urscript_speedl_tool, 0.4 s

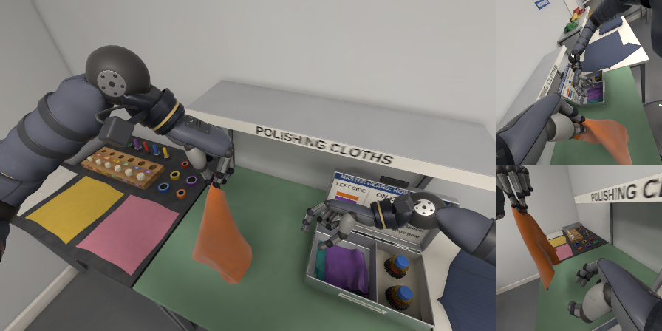R 158 473 264, -66 65 -39, -51 -1 86, 35, tips 15 21 124, 24 72 125, 6 72 125, -10 40 66, -21 39 59. L -62 303 275, 1 100 -6, -99 0 -12, 0, tips 15 -42 126, 24 -49 125, 7 -49 126, -10 -43 56, -22 -41 51. Head 0 43. Camera 721, 0 68 73, 100 0 0

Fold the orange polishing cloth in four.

speedl(in_tool([-0.021, 0.015, 0.004, -0.13, 0.42, 0.09]), a=5) # right
rq_move(161) # right
set_thumb([0.000, 0.000, 0.000]) # right
set_index([0.000, 0.000, 0.000]) # right
set_middle([0.000, 0.000, 0.000]) # right
set_ring([0.000, 0.000, 0.000]) # right
set_little([0.000, 0.000, 0.000]) # right
speedl(in_tool([0.001, -0.009, -0.005, -0.02, -0.06, 0.42]), a=5) # left
rq_move(254) # left
set_thumb([0.000, 0.000, 0.000]) # left
set_index([0.000, 0.000, 0.000]) # left
set_middle([0.000, 0.000, 0.000]) # left
set_ring([0.000, 0.000, 0.000]) # left
set_little([0.000, 0.000, 0.000]) # left
set_head([0.00, 0.00])
